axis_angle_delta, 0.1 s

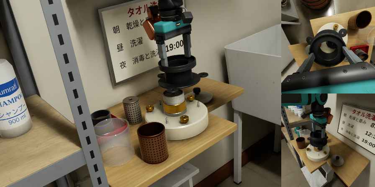R 695 42 232, 0 0 -100, 2 100 0, 91. Camera 59 667 518, 74 -54 -40, -64 -75 -16

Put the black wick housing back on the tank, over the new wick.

position: 1.0 2.4 -1.6; rotation: 0.16 0.00 -0.99 2.7; gripper: 10.3
